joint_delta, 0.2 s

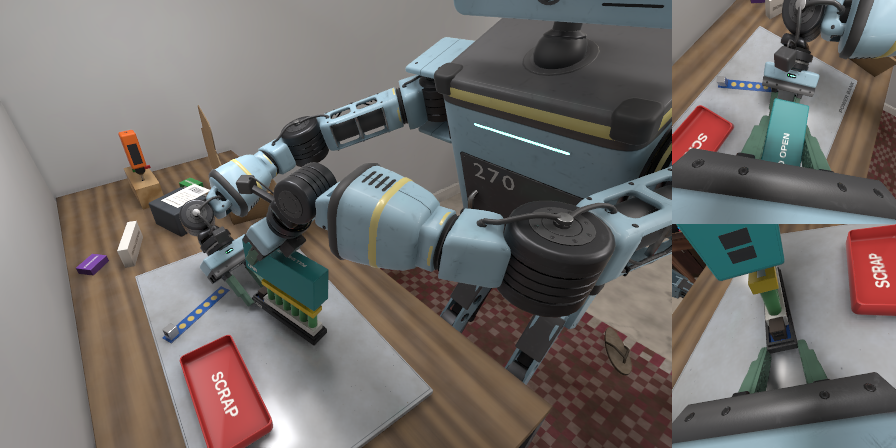R joints 92 38 -83 47 -48 84 -108, 566 -261 27, -22 74 -64, 96 29 0, 38. L joints 110 -7 -88 64 -94 54 -4, 554 -215 167, 18 -57 -80, -96 -29 -1, 39. Torso joints 425. Base. Camera 736 298 591, -46 -68 -57, -81 58 -3

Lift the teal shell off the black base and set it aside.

R500501500502500499501489 L500499500499501500499488 B500500500
